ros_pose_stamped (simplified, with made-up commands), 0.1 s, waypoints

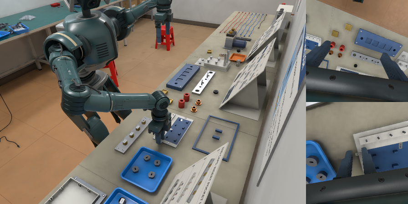R 485 -235 22, 0 -1 -100, 14 99 -1, 21. L 345 172 322, 0 0 -100, 0 100 0, 110. Base. Camera 740 -846 725, -33 73 -60, 92 40 -3
right_pose: {position: {x: 0.4851, y: -0.2352, z: 0.0223}, orientation: {x: -0.071, y: -0.997, z: 0.005, w: 0.001}}
right_gripper: {position: 0.0212}
left_pose: {position: {x: 0.3446, y: 0.1721, z: 0.3215}, orientation: {x: 0.001, y: -1.000, z: 0.001, w: 0.000}}
left_gripper: {position: 0.1100}
base: {forward: 0.0000, left: 0.0000, turn_left: 0.000}

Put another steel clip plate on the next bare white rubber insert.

right_pose: {position: {x: 0.4853, y: -0.2360, z: 0.0293}, orientation: {x: -0.152, y: -0.988, z: 0.005, w: 0.002}}
right_gripper: {position: 0.0137}
left_pose: {position: {x: 0.3444, y: 0.1714, z: 0.3214}, orientation: {x: 0.001, y: -1.000, z: 0.001, w: 0.000}}
base: {forward: 0.0005, left: -0.0005, turn_left: 0.000}
